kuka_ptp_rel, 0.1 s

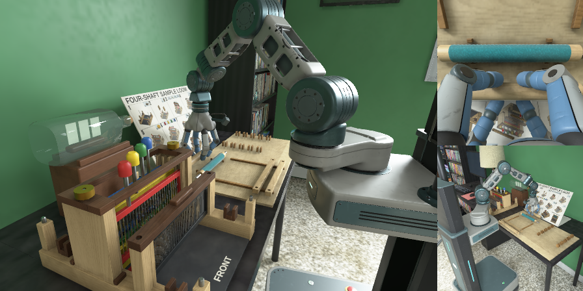R joints -41 76 39 93 0 48 -71, 537 -137 53, 0 0 -100, 81 59 0, 34, tips 0 -26 156, 26 0 156, 0 26 157, -26 0 156. Torso joints 510. Base. Camera 268 679 388, 23 -92 -33, -97 -25 2

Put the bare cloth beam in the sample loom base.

PTP_REL {A1 0.08, A2 -0.37, A3 -2.70, A4 -0.06, A5 0.02, A6 2.78, A7 0.28}
GRIP(19.0)
